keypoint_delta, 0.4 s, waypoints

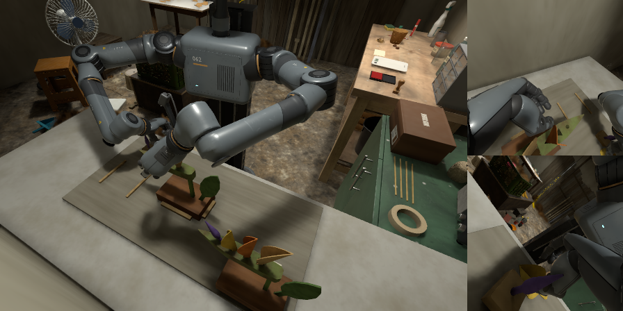R -263 649 734, 31 94 11, 27 -20 94, 46, tips 17 16 123, 26 78 125, 6 78 124, -13 40 66. L -198 463 435, -30 74 60, 62 -32 71, 14, tips 17 -31 123, 25 -62 125, 6 -62 124, -13 -40 67. Base. Camera 691, 3 71 70, 100 -4 0

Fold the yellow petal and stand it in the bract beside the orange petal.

R500493500502499503499501495t500500500i500500500m500500500r500500500 L500500500503498504497501497t500500500i500500500m500500500r500500500
